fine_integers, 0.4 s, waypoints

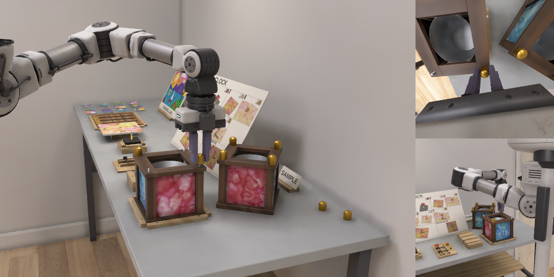R 615 -280 157, 0 0 -100, 96 -28 0, 20. Base. Camera -59 -1013 504, 66 69 -29, 73 -69 1
61498,-28046,15714,-25061,-18873,18,2012,0,0,0

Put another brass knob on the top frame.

61475,-28021,14885,-25070,-18865,8,43,-5,7,0
